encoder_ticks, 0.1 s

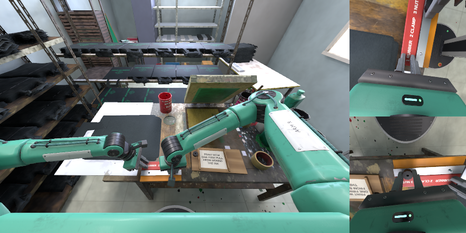R joints 85 14 -110 123 74 -75 -77, 348 8 39, -1 0 -100, -14 99 0, 27. L joints 68 59 -98 132 70 -54 -15, 381 147 36, 1 -42 -91, -100 -1 0, 14. Torso joints 616. Base. Head 0 45. Camera 134 1 627, 71 0 -71, 0 -100 0
3013,2209,791,3443,2889,1199,1177,27,2825,2716,935,3550,2841,1429,1874,14,616,0,0,2048,2047,2559

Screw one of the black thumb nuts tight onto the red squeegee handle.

2989,2220,820,3445,2882,1170,1484,0,2819,2711,930,3543,2832,1429,1878,14,613,0,0,2048,2047,2559
